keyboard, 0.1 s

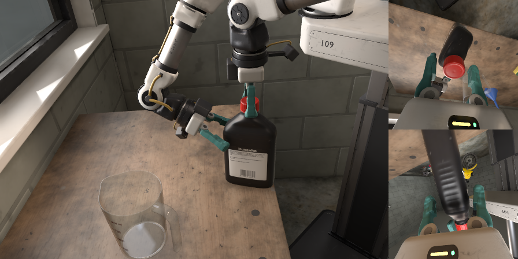R 36 447 625, 84 47 -27, 30 0 95, 72. L 84 358 611, 0 100 0, -6 0 -100, 60. Camera 579, -5 56 82, 100 9 0

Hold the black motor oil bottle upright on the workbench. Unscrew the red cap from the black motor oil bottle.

R> d6 f3 s1 L> f2
